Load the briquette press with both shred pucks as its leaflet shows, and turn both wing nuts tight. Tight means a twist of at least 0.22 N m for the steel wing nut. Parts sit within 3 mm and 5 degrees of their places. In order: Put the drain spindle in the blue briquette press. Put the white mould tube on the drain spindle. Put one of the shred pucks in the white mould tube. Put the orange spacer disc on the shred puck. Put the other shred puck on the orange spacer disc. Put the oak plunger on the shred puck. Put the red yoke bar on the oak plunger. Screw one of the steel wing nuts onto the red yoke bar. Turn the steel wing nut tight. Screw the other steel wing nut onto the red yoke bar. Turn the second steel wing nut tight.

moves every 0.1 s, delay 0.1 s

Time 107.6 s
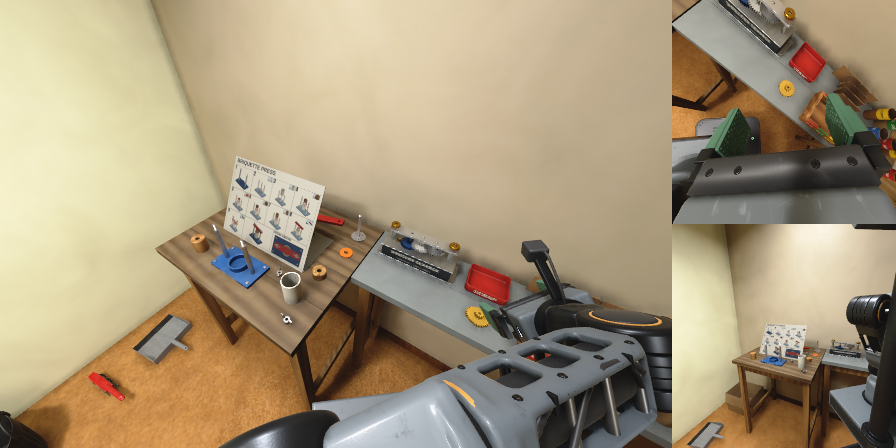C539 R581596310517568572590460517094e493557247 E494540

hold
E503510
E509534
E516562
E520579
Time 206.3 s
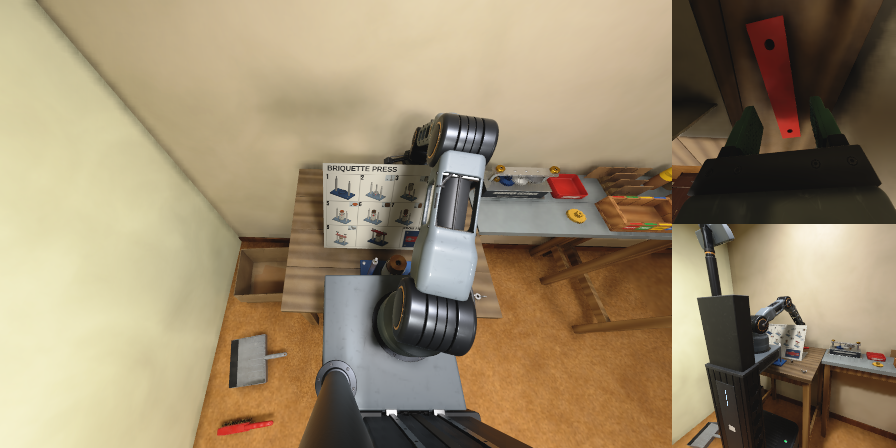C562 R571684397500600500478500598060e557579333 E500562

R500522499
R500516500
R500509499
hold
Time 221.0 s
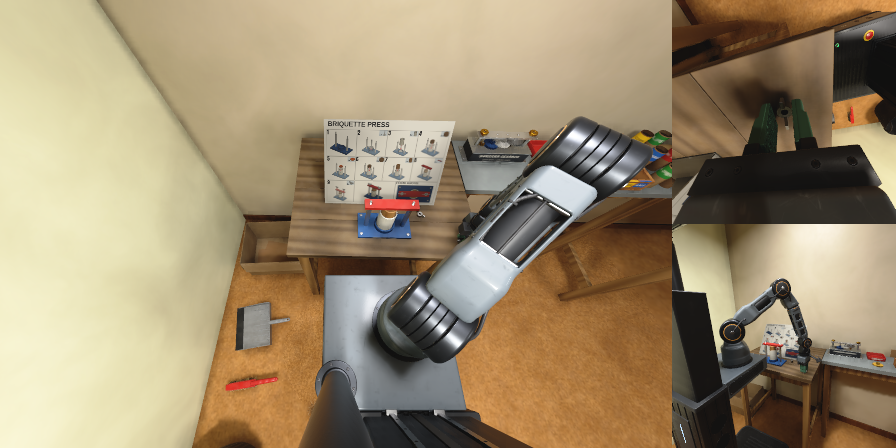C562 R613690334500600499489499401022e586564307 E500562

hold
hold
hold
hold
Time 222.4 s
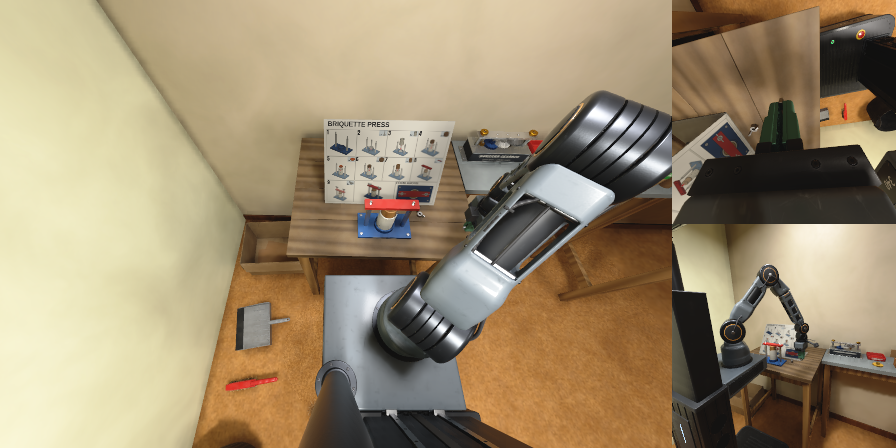C562 R606665336501600500495500400003e574549299 E500562

R463471510500489501500
R458477511500488500500
R456480512500488500500
R455482512500487501500
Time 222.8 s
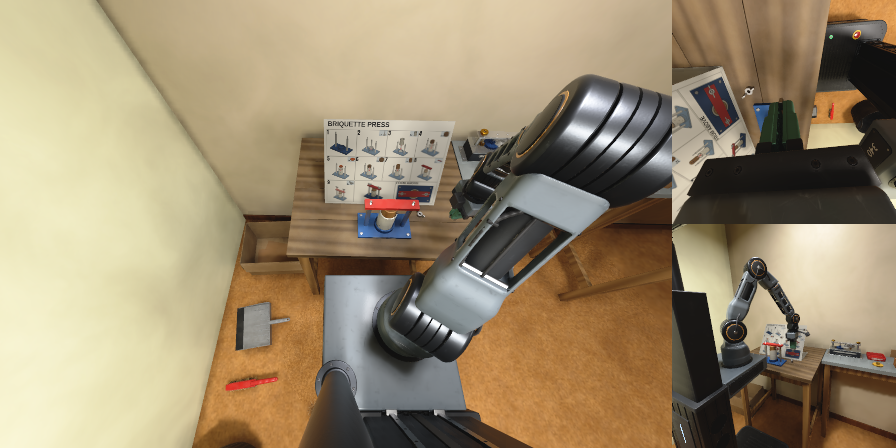C562 R589653340501600500512500401003e560541292 E500562

R455483512500487501500
R456484513500487501500
R457484512500487501500
R462486511500489501500
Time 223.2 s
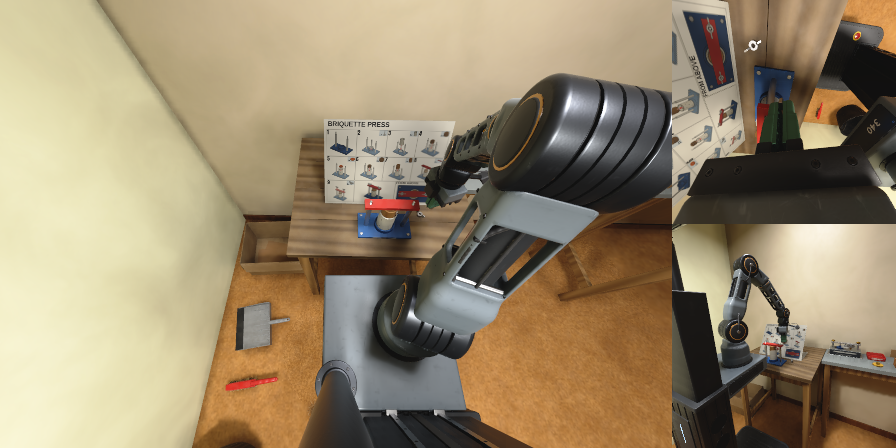C562 R570645345501600500532500405003e551537288 E500562

R468491509500491501500
R480501506500494501500
R492508503
R498507501
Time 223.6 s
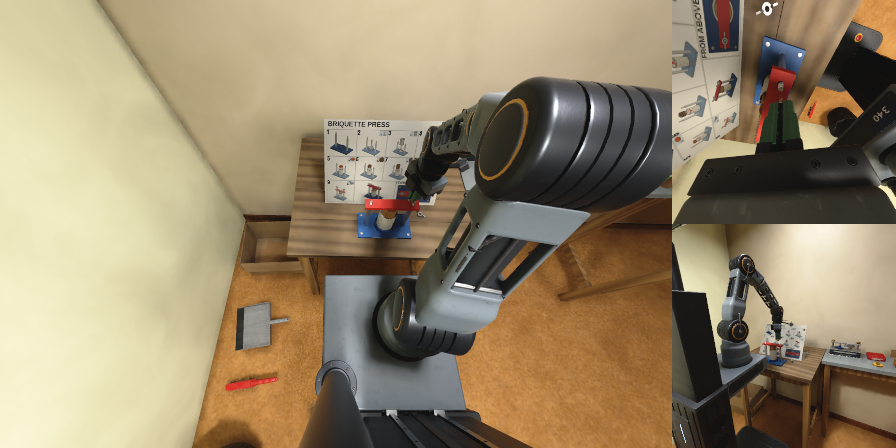C562 R558643349500600500543500409003e546536286 E500562

hold
hold
hold
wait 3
R506505503500500499500
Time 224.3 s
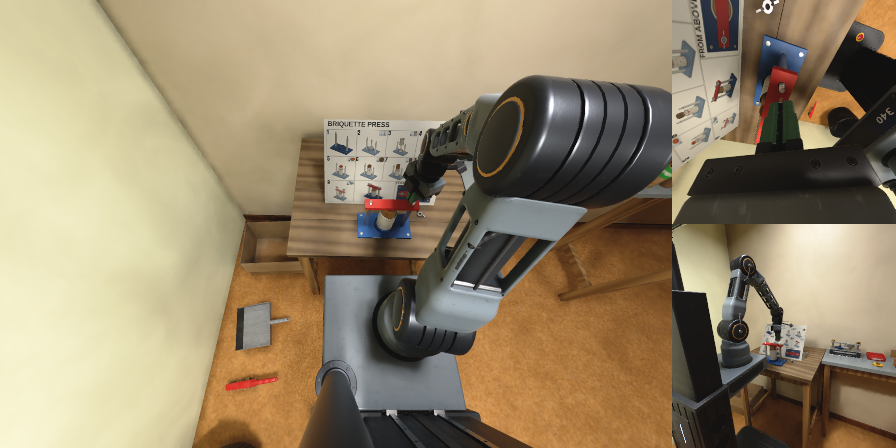C562 R558645349500600500542500409003e546537288 E500562

R510509505
R508509505500500499500
R503508502
R500509500
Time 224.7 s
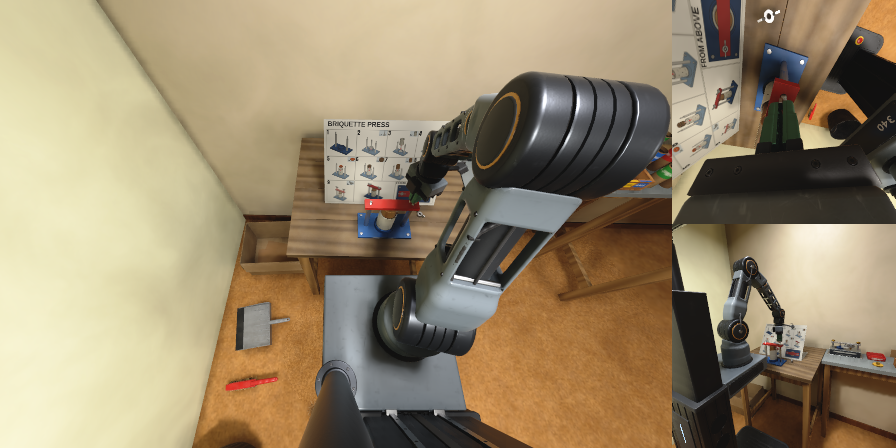C562 R561648350501600500542500409003e547538291 E500562

R500509499
hold
R500502500
hold
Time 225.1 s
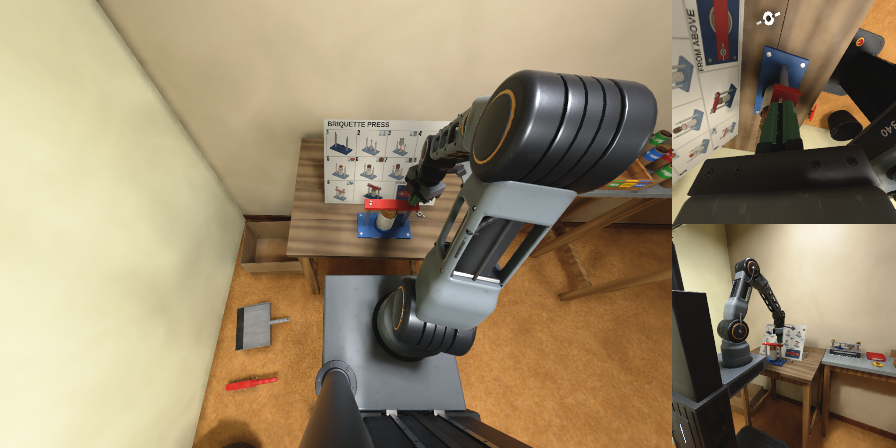C562 R561650350501600500542500409003e548539293 E500562

hold
R500503500500522500500
R500503500501544500500
R500503500501551500500
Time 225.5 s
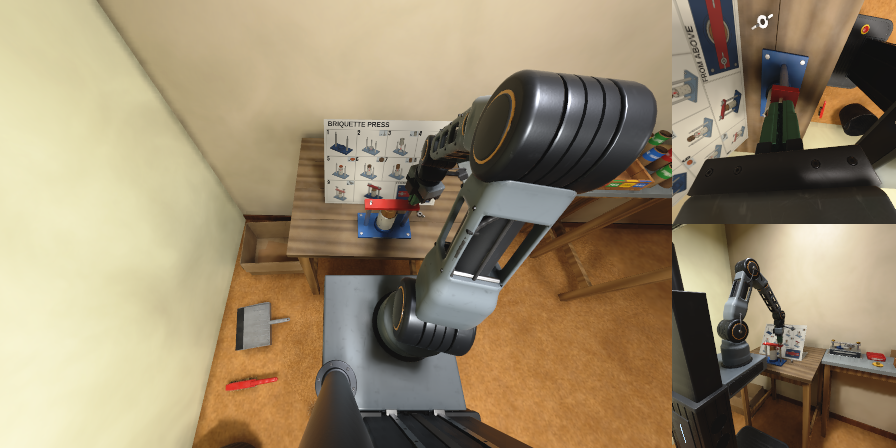C562 R561650350501600500521500402003e548539293 E500562

R499503500500552500500
R499503500500552500500
R500503500500552500500
R500503501501552500500
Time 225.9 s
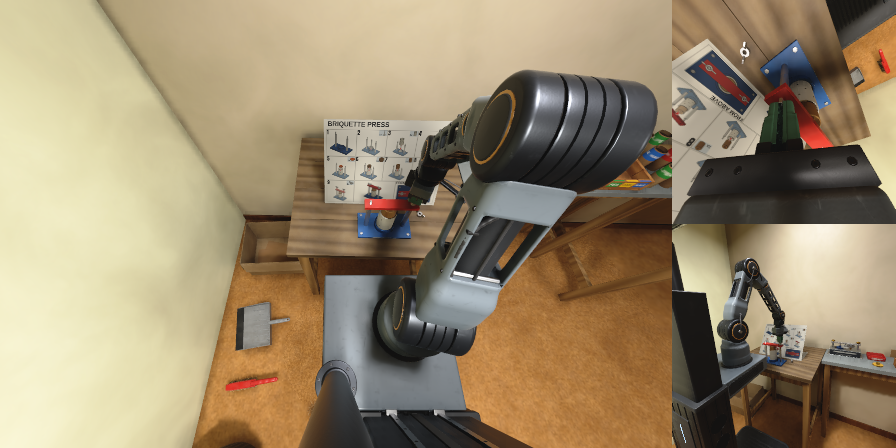C562 R561650350501600500446501416003e548539293 E500562

R500503501501553500500
R500503501501553500500
R500503501501552501500
R500503501501552501500
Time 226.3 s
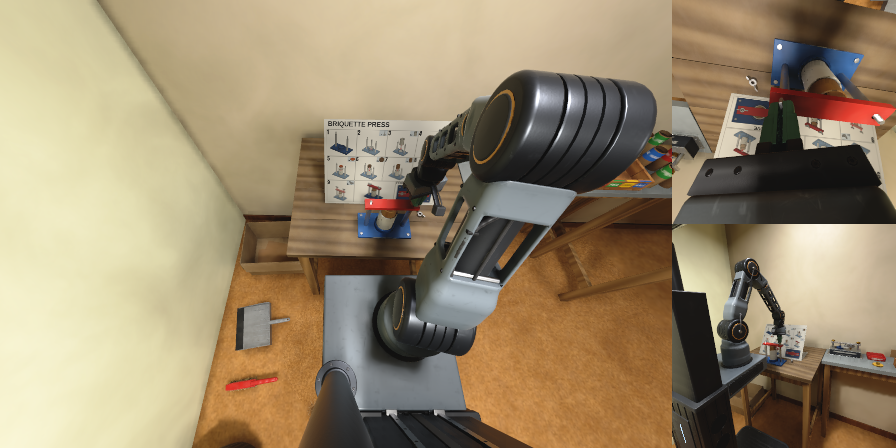C562 R561650350501600500402501480003e548539293 E500562

R500503501501552500500
R500503501501552500500
R501503501501553500500
R501503501501553499500
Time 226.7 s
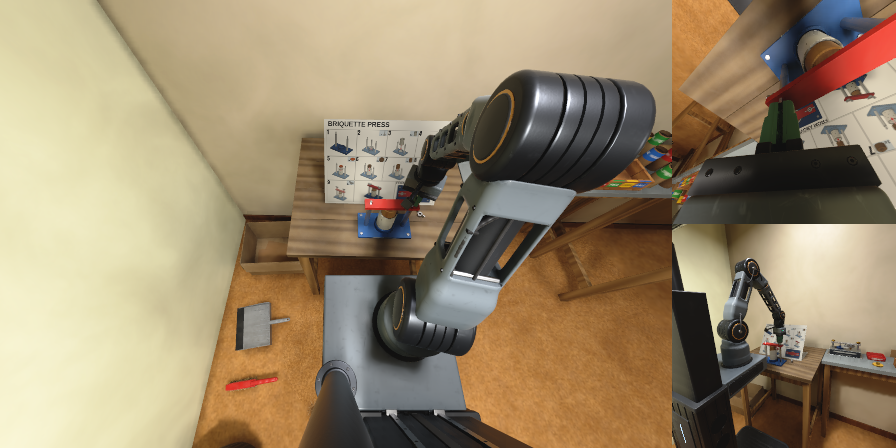C562 R561650350500600499417501555003e548539294 E500562

R501503501501552499500
R501503501502552499500
R501503501502553499500
R501503501501553499500
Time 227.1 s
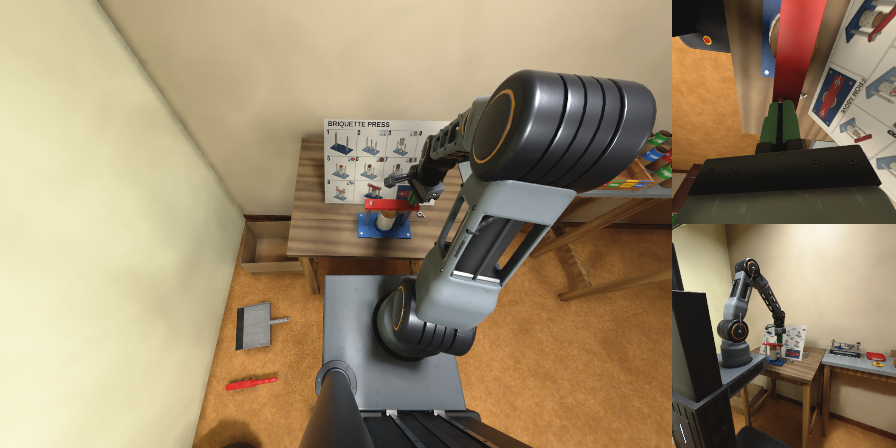C562 R561650350500600500481500598003e548539294 E500562

R501503500500552499500
R501503500500552499500
R501503500500552499500
R501503500500552499500
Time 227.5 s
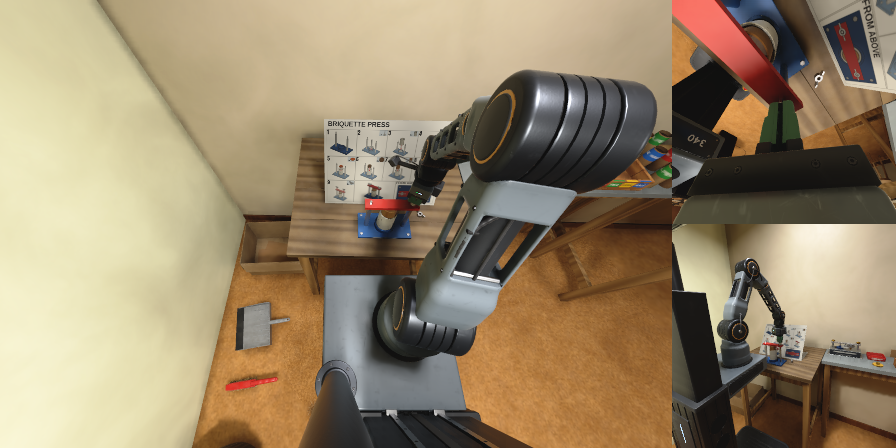C562 R561650350500600500557500582003e548539293 E500562

R501503500500553499500
R501503500500553500500
R501503499500548500500
R501503499500530500500
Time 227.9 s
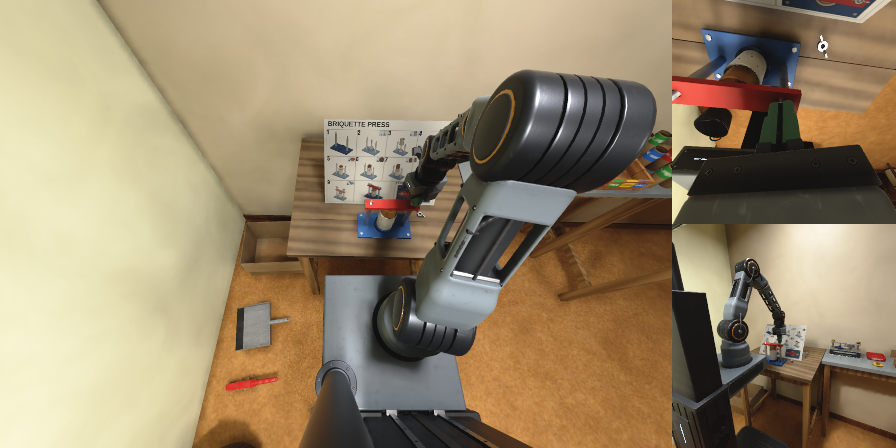C562 R561651351501600500598499518003e548539293 E500562

R500503499500511500500
hold
hold
R500503499500500500540
R500503499500500500540
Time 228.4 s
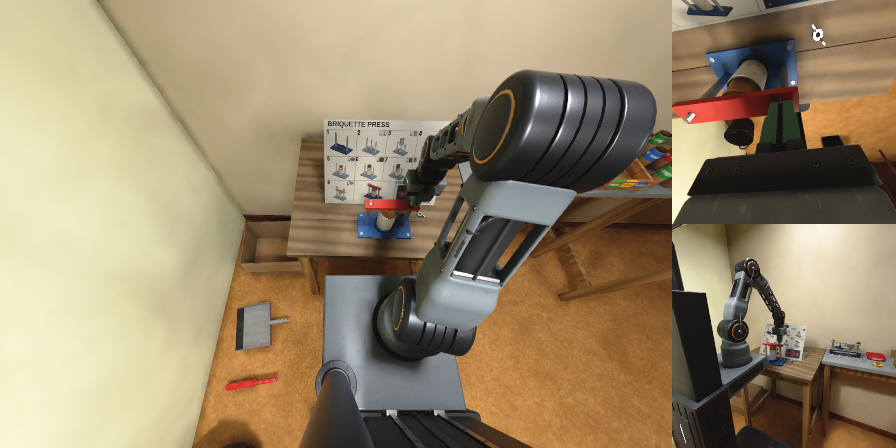C562 R561651350501600500600499501003e548539293 E500562

R500503499500499500540
R500502500500494500540
R501500500500476500536
R500500500500457499500
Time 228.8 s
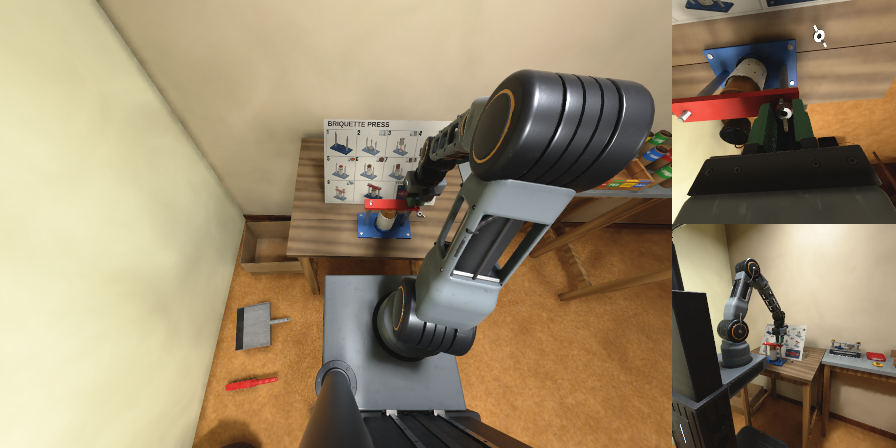C562 R561651350501600500600499510027e548539294 E500562

R500500500500448499500
R500499500499446500500
R500499500499447500500
R500500501500447500500
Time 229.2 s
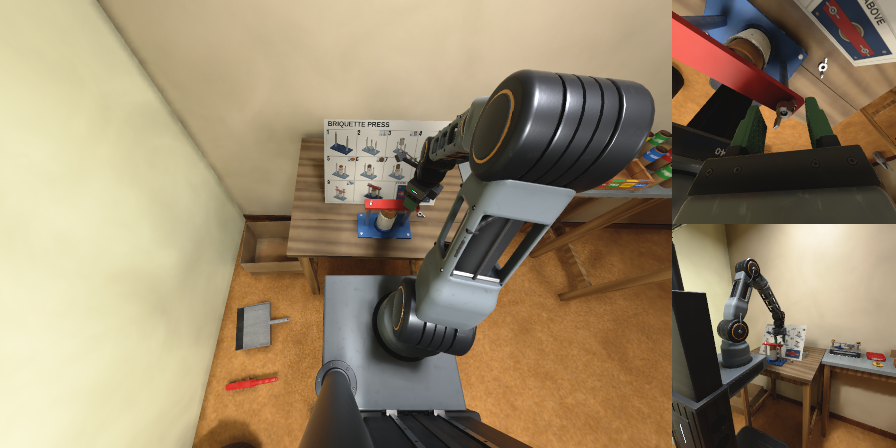C562 R561651350501600500564499577050e548539294 E500562

R500500500500446500500
R500500500499446500500
R500500500499446500500
R500500500499447500500
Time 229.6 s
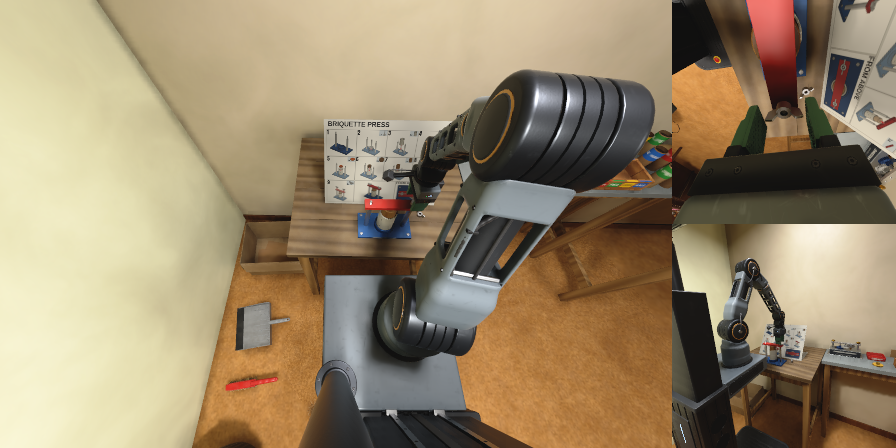C562 R561651350501600500486500599050e548539294 E500562

R501499500500447500500
R501499500500450500500
R500500500500469500500
hold
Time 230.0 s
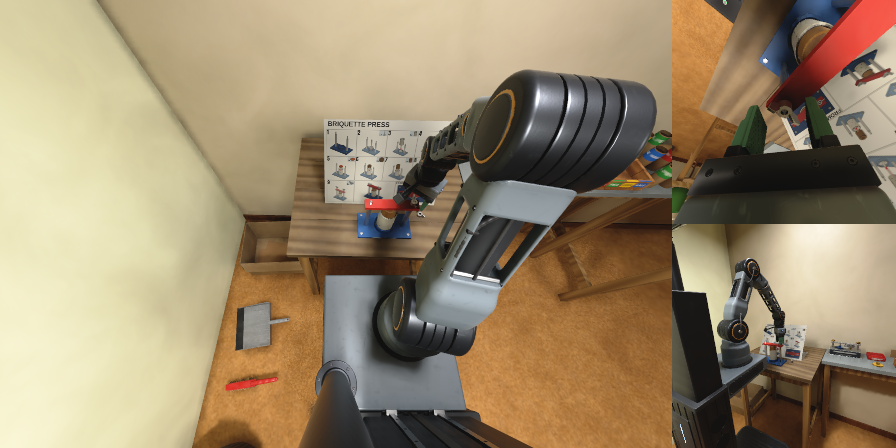C562 R561651350501600500422500563050e548539293 E500562

R500500500500499500500
hold
R500500500500500500460
R500500500500500500460
R500500500500501500460
R500500500500502500460
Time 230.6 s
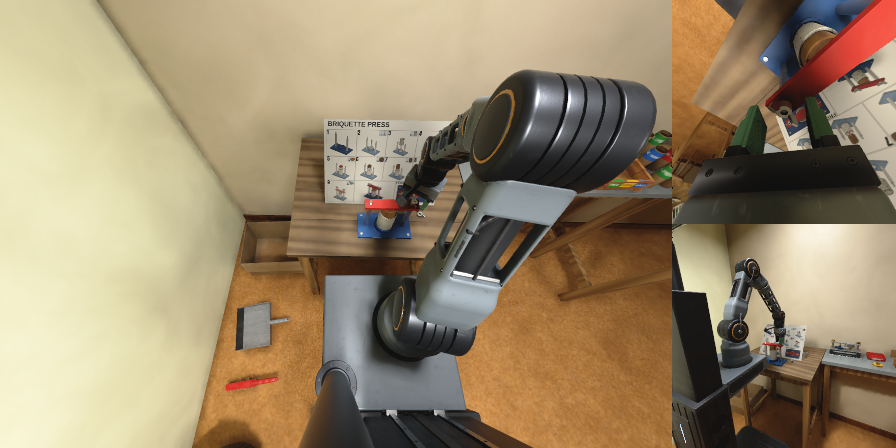C562 R561651350501600501420500560046e548539293 E500562

R500500500500506500463
R500500500500524500500
R500500499500543500500
R500500500500552500500
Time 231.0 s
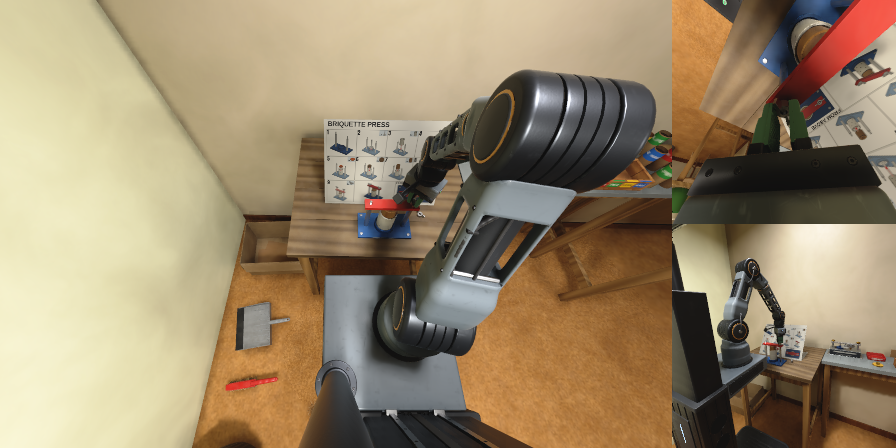C562 R561651350501600500432500573011e548539293 E500562

R500500500500554500500
R500500500501554500500
R500500500501554500500
R500500500501554500500
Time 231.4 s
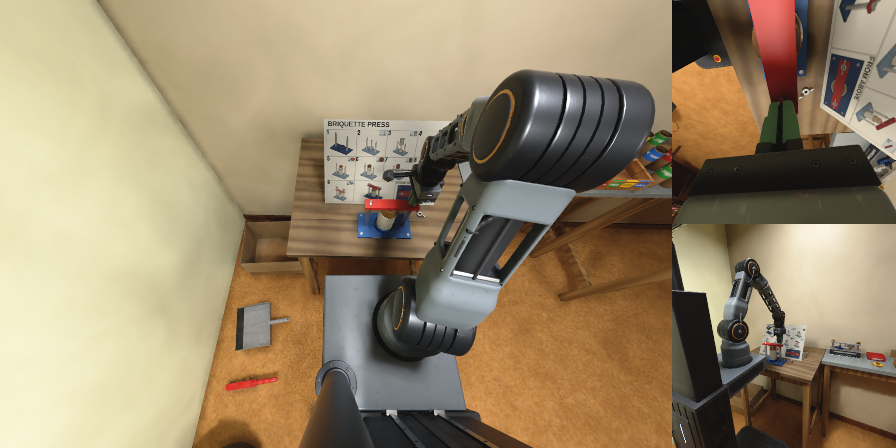C562 R561651350501600500506500600003e548539293 E500562

R500500500501554500500
R500500500501553500500
R500500501501553500500
R500500501501554500500
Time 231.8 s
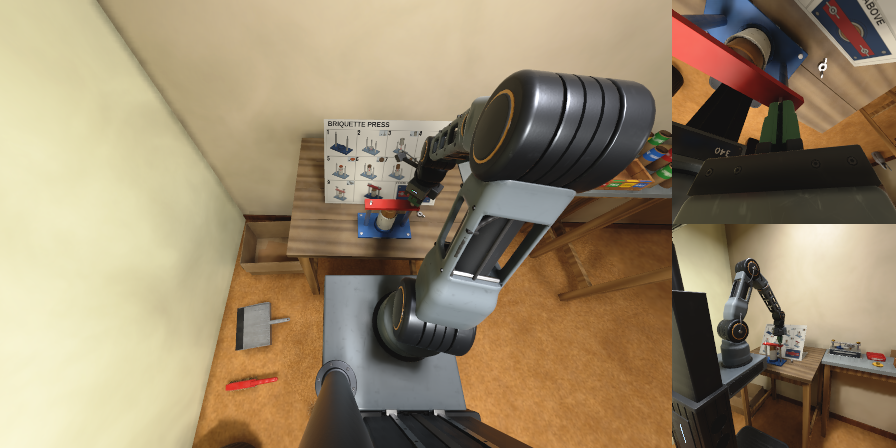C562 R561651350501600500577499563003e548539293 E500562

R500500501501550500500
R500500501501531500500
R500500501501511500500
hold
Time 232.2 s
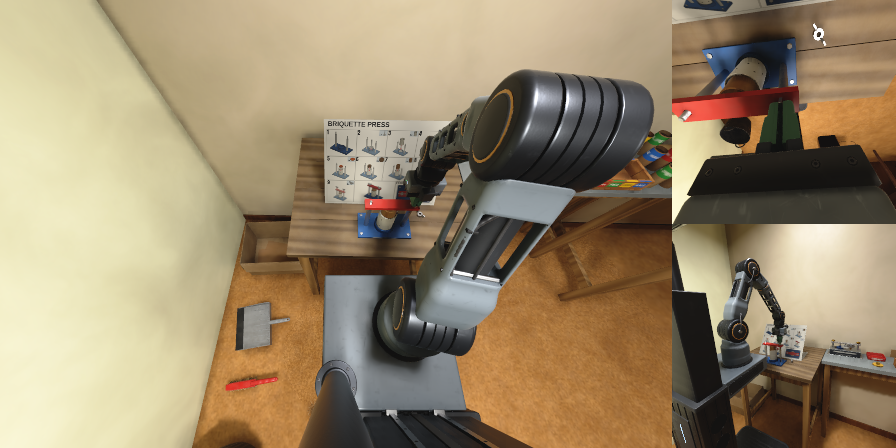C562 R561651350501600499600499501003e548539294 E500562

hold
R500500501501500500540
R500500501501499500540
R500500501501498500540
R500500500501494500540
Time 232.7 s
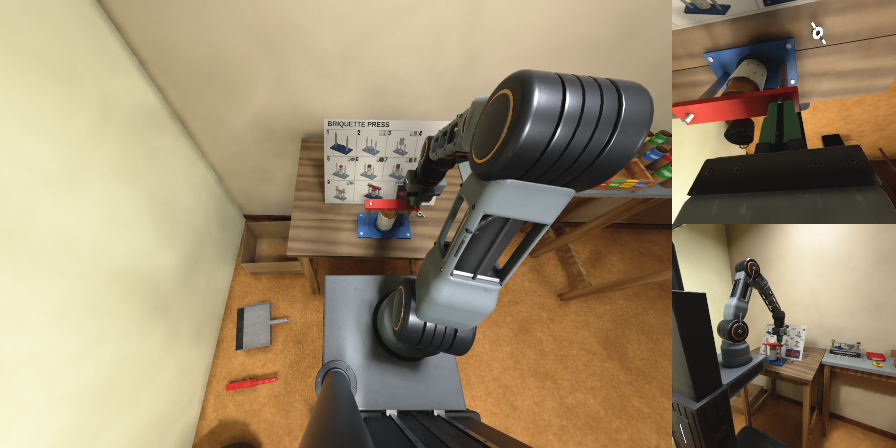C562 R561651350501600500600499500009e548539294 E500562

R500500499500476500536
R500500500500456500500
R500500501500447500500
R500500500500446500500
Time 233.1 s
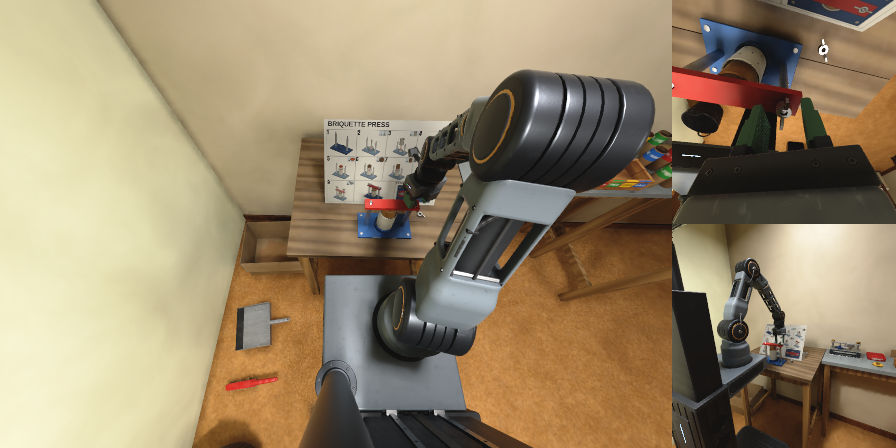C562 R561651350501600500589499545045e548539293 E500562

R500500500499446500500
R501500500499446500500
R500500500500446500500
R500500499500446500500
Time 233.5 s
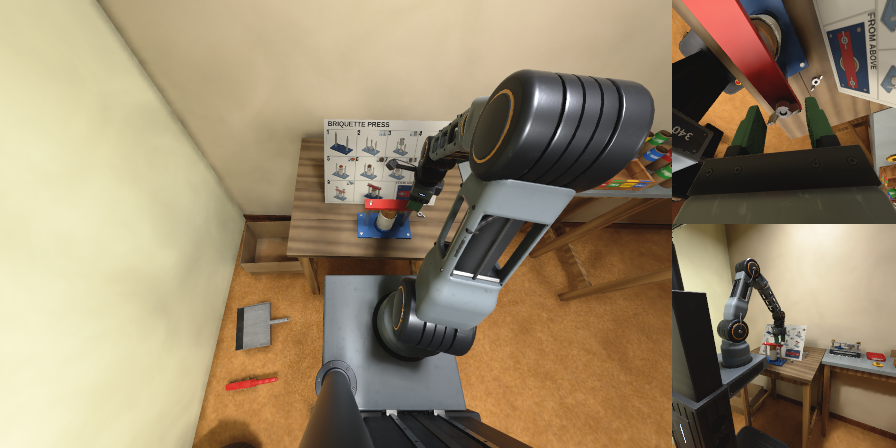C562 R561651350501600500527500596050e548539294 E500562

R500500500499446500500
R500500500499446500500
R500500500500446500500
R500500500500446500500
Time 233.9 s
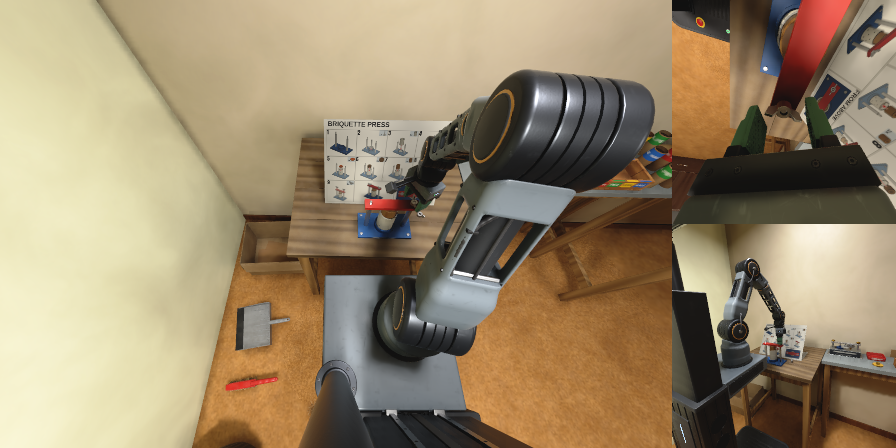C562 R561651350501600500447500585050e548539293 E500562

R500500500499446500500
R500500500499445500500
R500500500500445500500
R500500500500446500500
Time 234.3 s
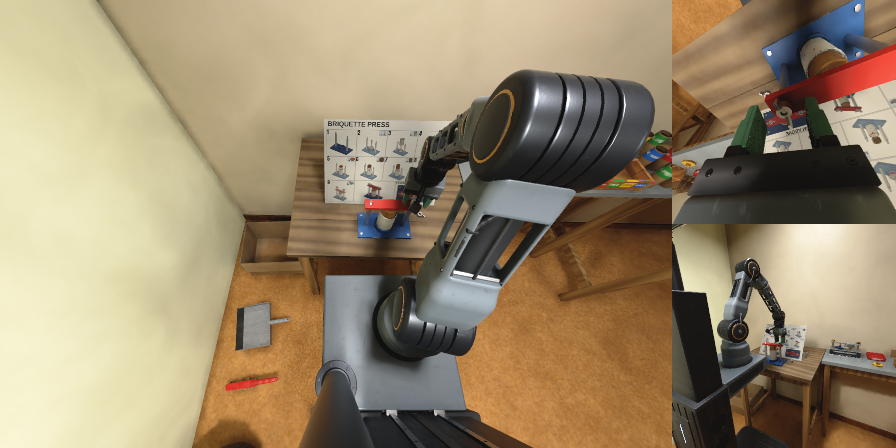C562 R561651350501600500401501517050e548539294 E500562

R500500500500446500500
R500500500500446500500
R501499500499446499500
R500499500499446499500
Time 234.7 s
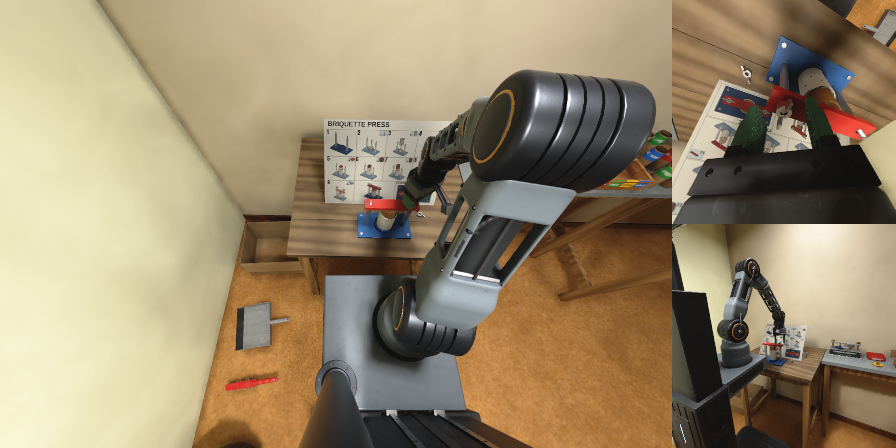C562 R561651350501600500421501439050e548539293 E500562

R500500500500446500500
R500500500500446500500
R500500500499446500500
R500500500499446500500
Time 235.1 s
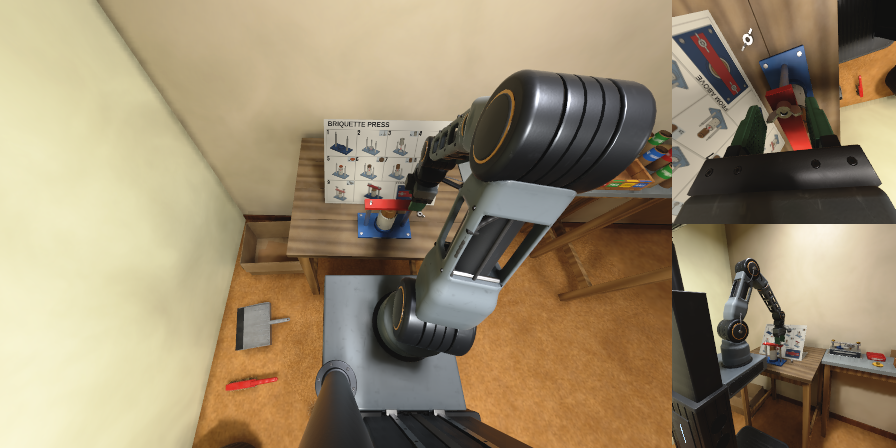C562 R561651350501600500492500400050e548539293 E500562

R500500500500446500500
R500500500500450500500
R500500500500469500500
R500500500500489500500
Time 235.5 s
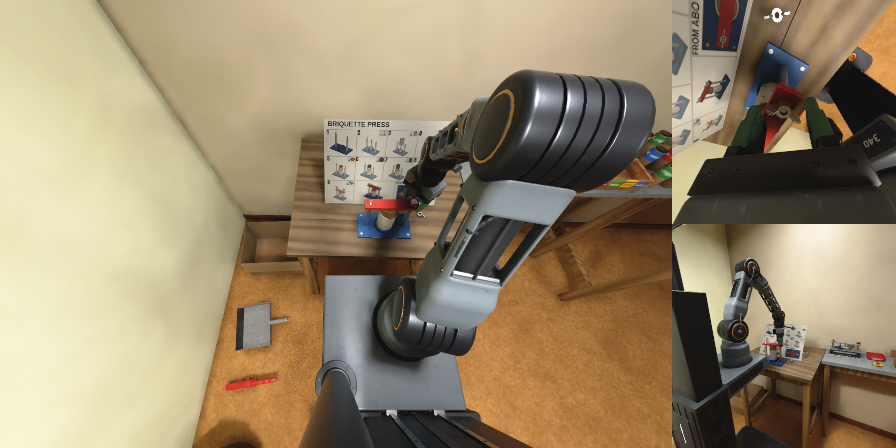C562 R561651350501600500563500422050e548539293 E500562

hold
hold
R500500501500501500460
R500500501500501500460
R500500500500501500460
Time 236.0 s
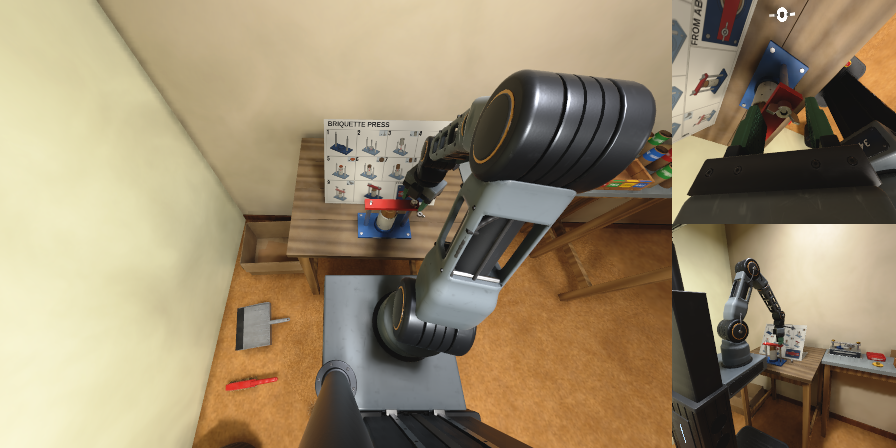C562 R561651350501600500566500425050e548539293 E500562

R500500499500506500500
R500500500500525500460
R500500500500544500500
R500500500501553500500
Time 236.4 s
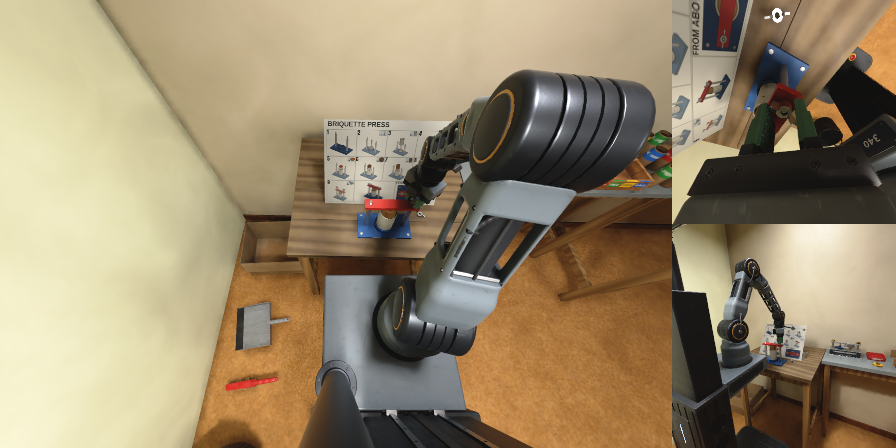C562 R561651350501600500552500414022e548539293 E500562

R500500500501554500500
R500500500500554500500
R500500500500554500500
R500500500500554500500
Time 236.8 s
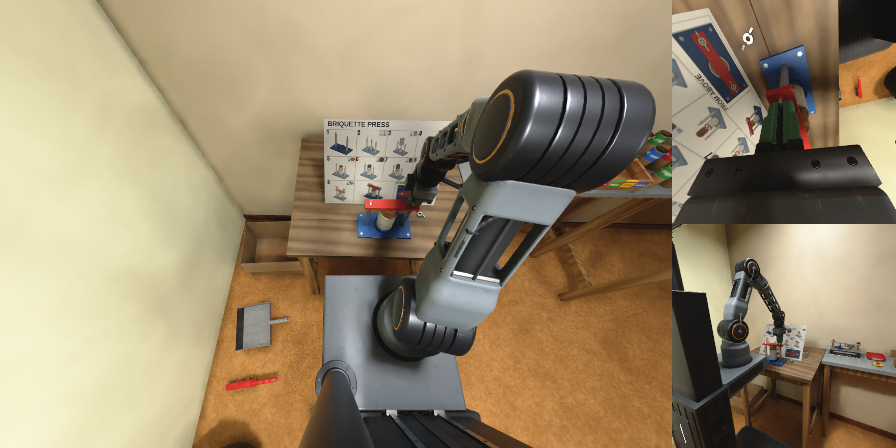C562 R561651350501600500473501404004e548539293 E500562

R500500500501555500500
R500500500501555500500
R500500500501554501500
R500500500501554501500
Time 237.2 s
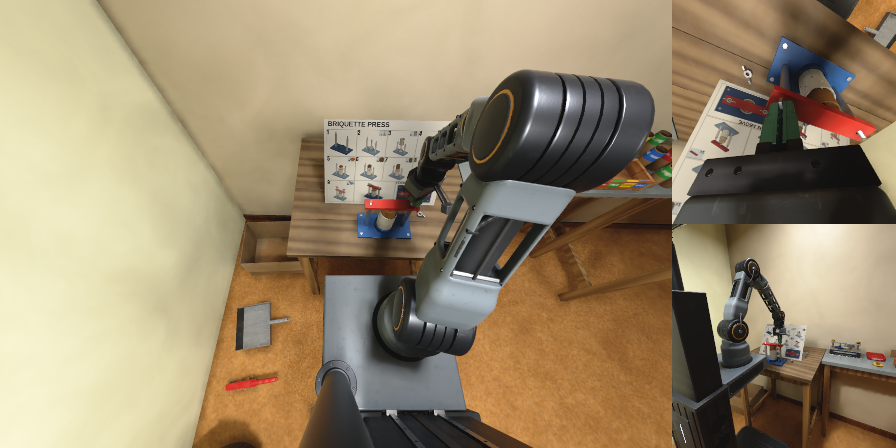C562 R561651350502600500410501455003e548539293 E500562

R500500500501554500500
R500500500501554500500
R500500500502555500500
R500500500502555499500
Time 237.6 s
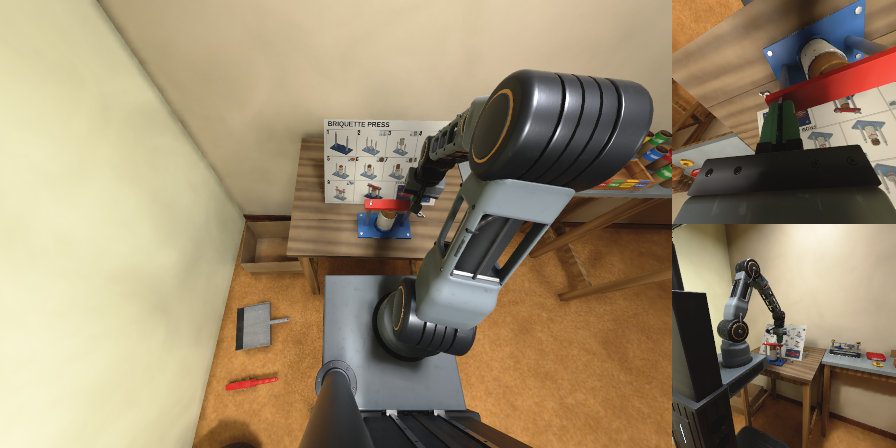C562 R561651350501600499407501536003e548539294 E500562

R500500500501554499500
R500500500501554499500
R500500500501554499500
R500500500501554499500
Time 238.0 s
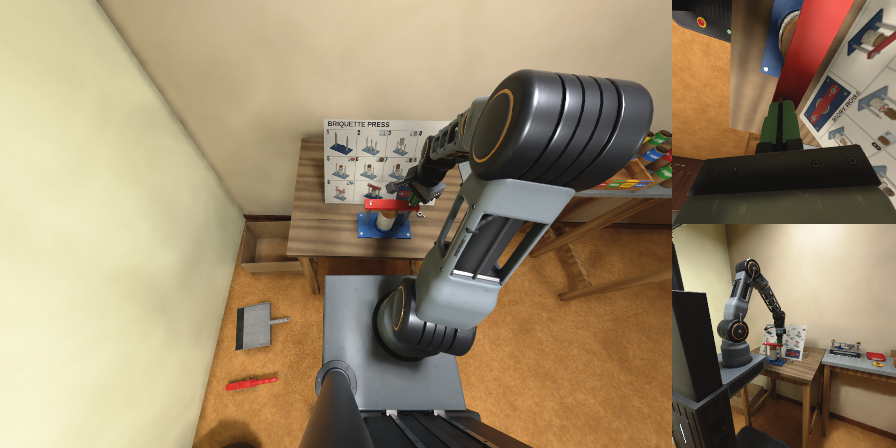C562 R561651350500600499464501593003e548539294 E500562

R500500500501554499500
R500500500501554499500
R500500500500554499500
R500500500500554499500
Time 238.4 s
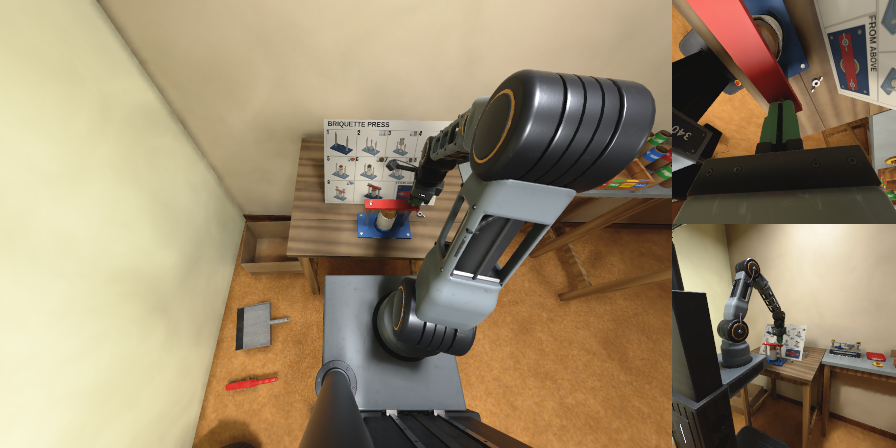C562 R561651350500600500545500590003e548539293 E500562

R500500500500555499500
R500500500500555499500
R500500500500550500500
R500500500500531500500
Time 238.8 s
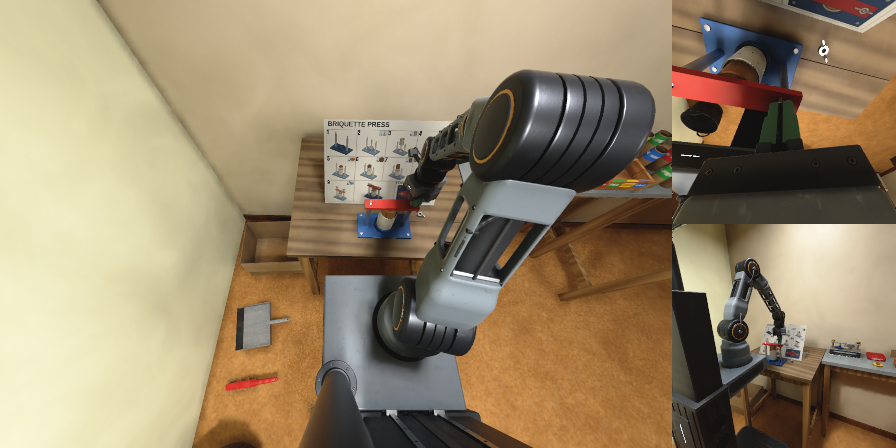C562 R561651350501600501596499527003e548539293 E500562

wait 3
R500500500500500500540
R500500500500500500540
R500500500500499500540
R500500500500494500540
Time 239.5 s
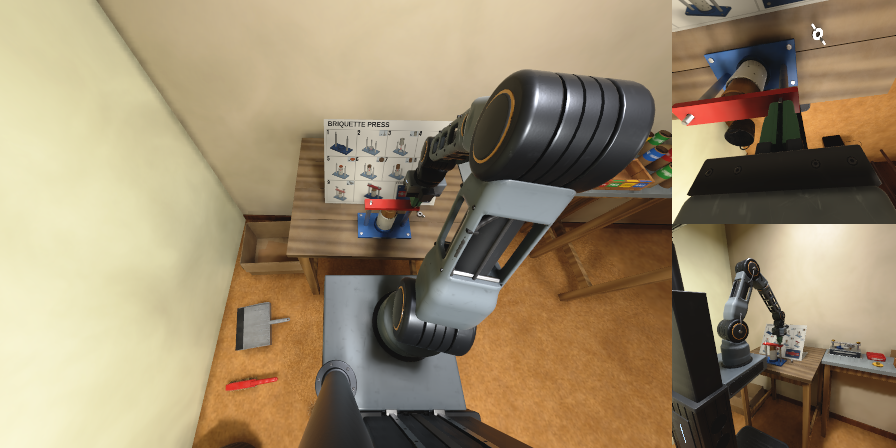C562 R561651350501600500600499500003e548539293 E500562

R500500500499475500540
R500500500499456500539
R500500500500448500500
R500500500500446500500
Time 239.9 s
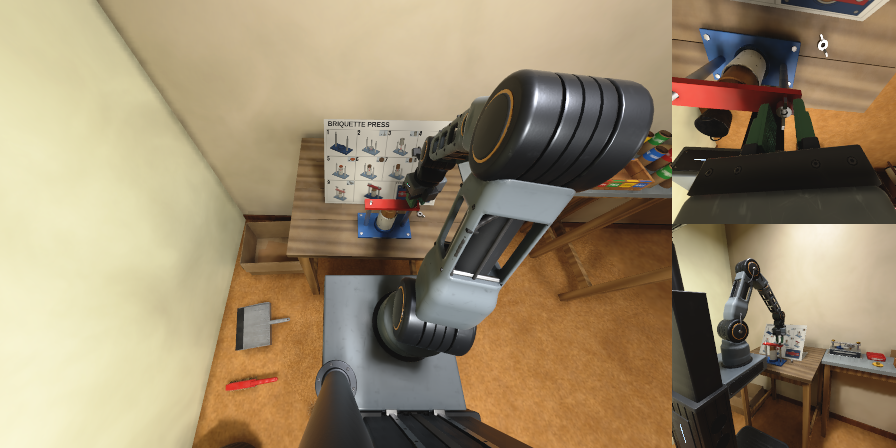C562 R561651350501600500593499536029e548539294 E500562

R501500500500445500500
R501500500500446500500
R500500500499446500500
R500500500499446500500
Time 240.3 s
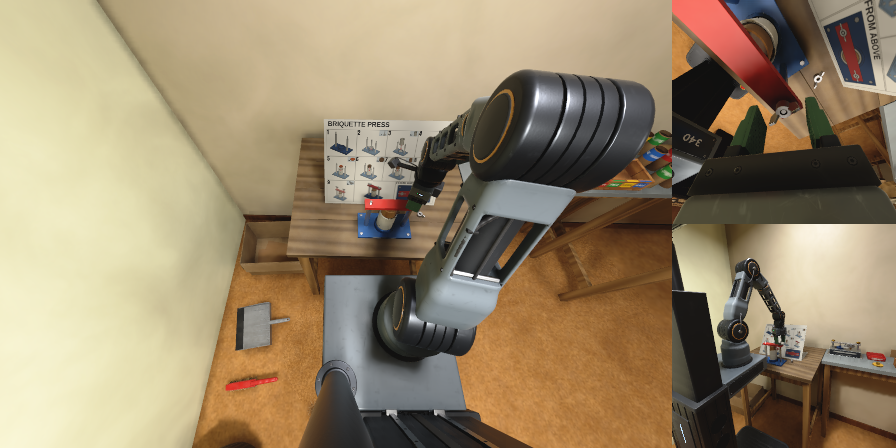C562 R561651350501600501537499593050e548539293 E500562

R500500500500446500500
R500500500500446500500
R500500500499446500500
R500500500499446500500
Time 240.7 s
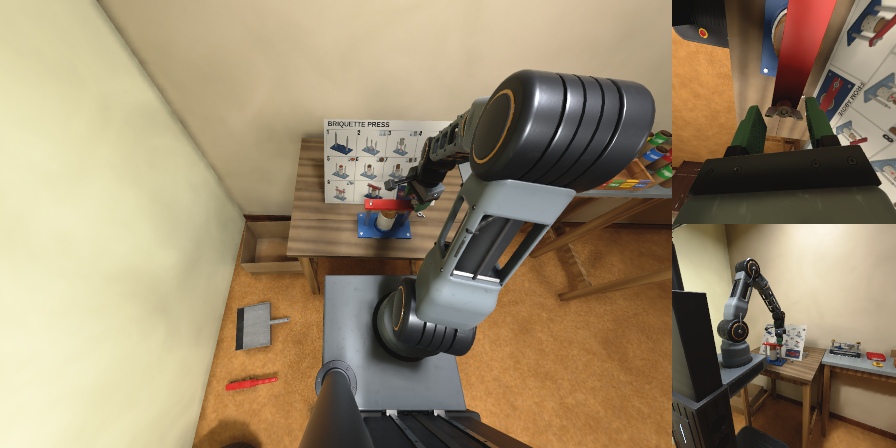C562 R561651350501600500456500590050e548539294 E500562

R500500500500446500500
R500500500500446500500
R500500500500446500500
R500500500500445500500
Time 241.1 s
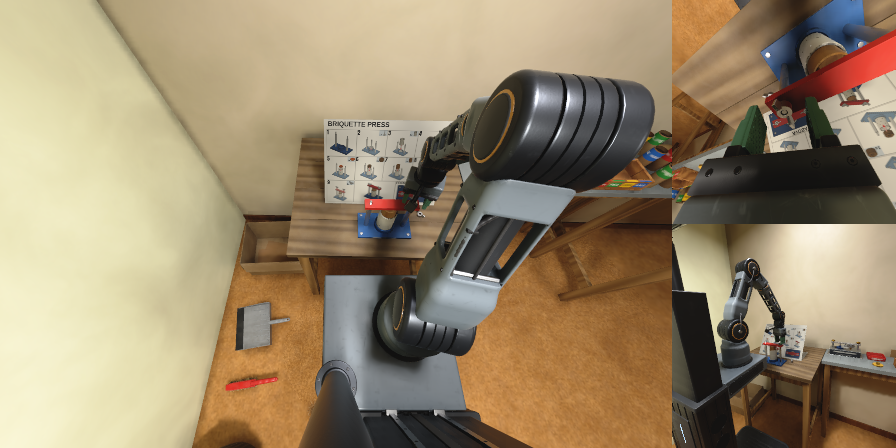C562 R561651350501600500404501528050e548539294 E500562

R500500500499446499500
R500500500499446499500
R500500500500446500500
R500500500500446500500
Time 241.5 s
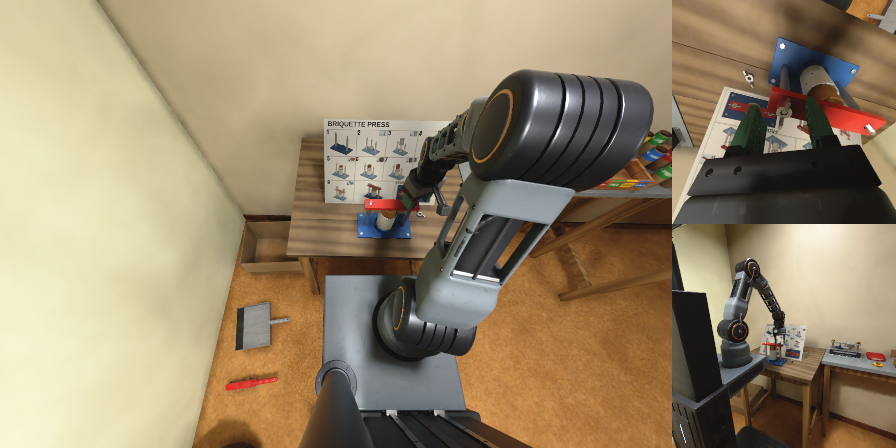C562 R561651350501600500415501448050e548539294 E500562

R500500500499446500500
R500500500499446500500
R500500500500446500500
R500500500500446500500
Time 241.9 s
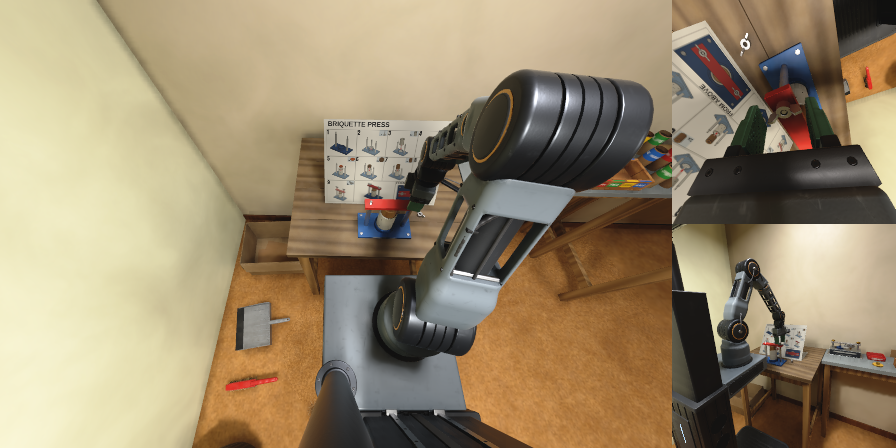C562 R561651350501600500481500402050e548539294 E500562

R500500500499446500500
R500500500499449500500
R500500500500469500500
R500500500501490500500
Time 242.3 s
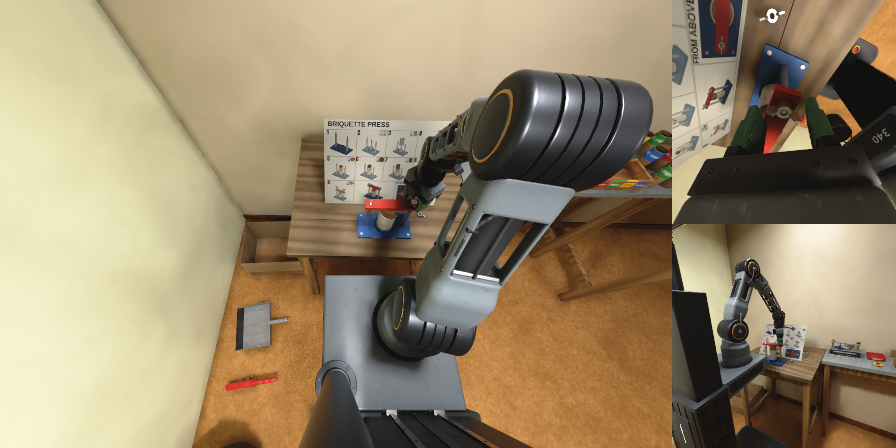C562 R561651350501600500558499419050e548539294 E500562

hold
R501499500500500500500
hold
R500500500500500500460
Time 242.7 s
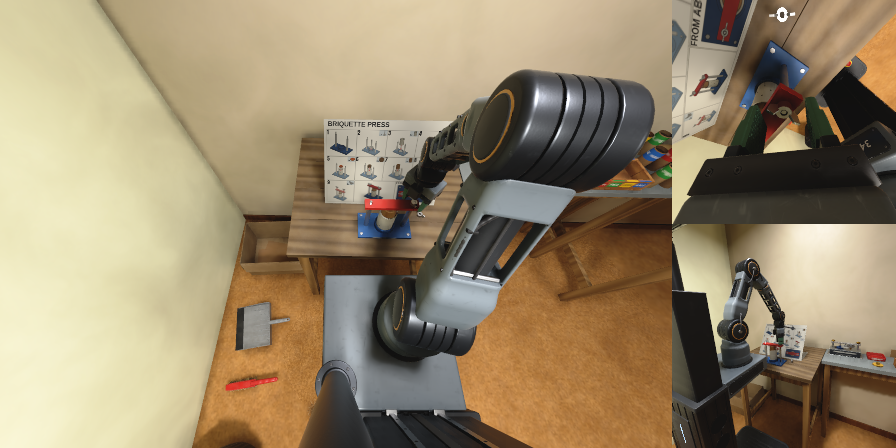C562 R561651350501600500566500425050e548539294 E500562

R500500500500500500460
R500500500500501500460
R500500500500502500460
R500500500500506500462
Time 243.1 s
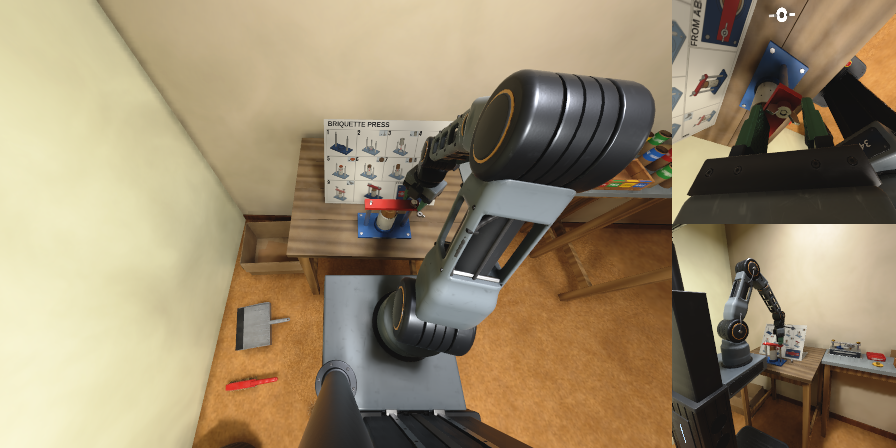C562 R561651350501600500565500424038e548539294 E500562

R500500500500524500500
R500500500500544500500
R500500500500553500500
R500500500500554500500
